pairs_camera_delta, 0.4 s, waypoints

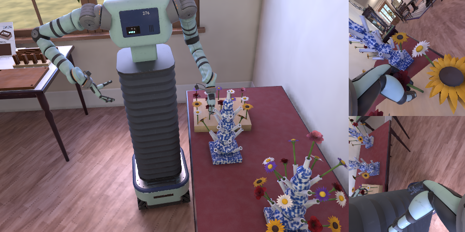R -340 -137 1510, 87 -14 47, 12 99 7, 81, tips 13 -10 103, 18 89 104, 3 90 105. L 214 -22 1638, 6 79 61, -13 -59 79, 9, tips 13 -25 104, 20 -49 105, 5 -44 105. Base. Camera 1781, -6 -80 -60

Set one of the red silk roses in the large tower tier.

R: position x=+0 y=+0 z=+0 rotation rx=+0.0 ry=+0.0 rz=-0.1 thumb thumb_x=+0 thumb_y=+0 thumb_z=+0 | L: position x=+0 y=-3 z=-2 rotation rx=-0.3 ry=+0.8 rz=+0.3 grip=-9 thumb thumb_x=+1 thumb_y=-6 thumb_z=-1 index index_x=-1 index_y=+4 index_z=-1 middle middle_x=+0 middle_y=-1 middle_z=+0 | base forward=-1 left=+0 turn_left=+0.0
